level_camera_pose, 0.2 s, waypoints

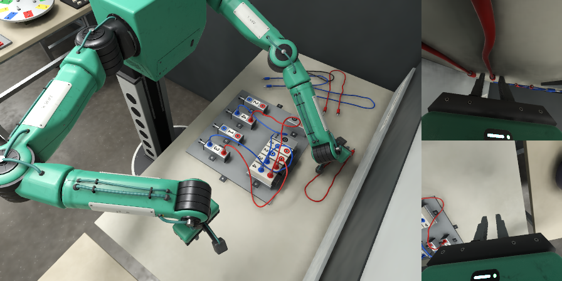R -35 742 221, 2 100 0, -69 1 -73, 20. L 529 941 627, 64 57 52, -63 0 78, 32. Base. Camera 956, 0 82 57, 100 1 0
R491686305502600500431501427020 L632735407564557552437500578032 B500500500

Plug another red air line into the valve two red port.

L632736407564558551437500578000
